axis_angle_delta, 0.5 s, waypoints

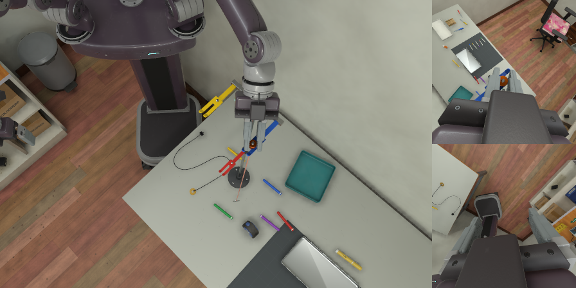R 467 -338 580, 0 0 -100, 0 -100 0, 94. L 592 347 799, 70 -7 -71, -10 -100 1, 18. Base. Camera 871 245 1605, -33 2 -94, 5 100 0

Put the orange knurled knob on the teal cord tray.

right position: 0.0 0.0 0.0; rotation: 0.06 -1.00 -0.01 0.1
left position: 0.8 -0.9 2.0; rotation: -0.16 -0.65 -0.74 0.6; gripper: 0.0
base: 0.0 0.0 0.0
